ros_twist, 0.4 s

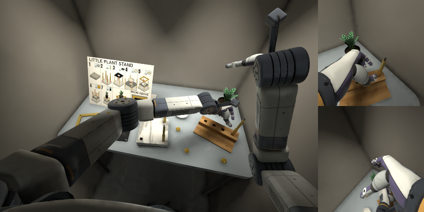R 598 -201 1232, 74 34 -57, 42 -91 0, 96, tips 15 -12 123, 21 106 124, 4 106 125, -13 107 122, -28 104 102. L 563 -264 946, -24 -58 -78, -92 38 0, 19, tips 15 -23 124, 15 -71 125, 6 -44 74, -10 -40 66, -22 -39 60. Base. Camera 127 14 1481, 65 13 -75, 19 -98 0

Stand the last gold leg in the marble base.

right_twist: {linear: {x: 0.000, y: 0.000, z: 0.000}, angular: {x: 0.00, y: 0.00, z: 0.00}}
right_gripper: {position: 0.096}
right_thumb: {thumb_x: 0.000, thumb_y: 0.000, thumb_z: 0.000}
right_index: {index_x: 0.000, index_y: 0.000, index_z: 0.000}
right_middle: {middle_x: 0.000, middle_y: 0.000, middle_z: 0.000}
right_ring: {ring_x: 0.000, ring_y: 0.000, ring_z: 0.000}
right_little: {little_x: 0.000, little_y: 0.000, little_z: 0.000}
left_twist: {linear: {x: -0.004, y: -0.020, z: -0.021}, angular: {x: 0.00, y: 0.01, z: -0.05}}
left_gripper: {position: 0.020}
left_thumb: {thumb_x: 0.000, thumb_y: 0.000, thumb_z: 0.000}
left_index: {index_x: 0.000, index_y: 0.000, index_z: 0.000}
left_middle: {middle_x: 0.000, middle_y: 0.000, middle_z: 0.000}
left_ring: {ring_x: 0.000, ring_y: 0.000, ring_z: 0.000}
left_little: {little_x: 0.000, little_y: 0.000, little_z: 0.000}
cmd_vel: {linear: {x: 0.000, y: 0.000}, angular: {z: 0.000}}
